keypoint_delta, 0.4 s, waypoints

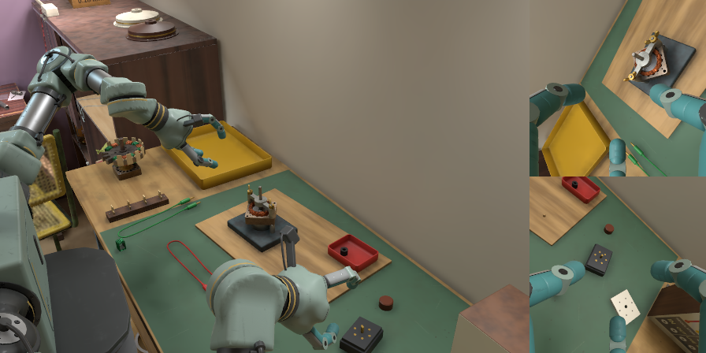R 81 576 593, 51 61 60, 76 0 -65, 70, tips 0 -43 145, 37 22 146, -37 21 146. L -148 546 1063, 63 70 35, 17 32 -93, 70, tips 0 43 147, 37 -22 147, -37 -22 147. Base. Camera 804, -2 51 86, 100 4 0

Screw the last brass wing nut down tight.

done
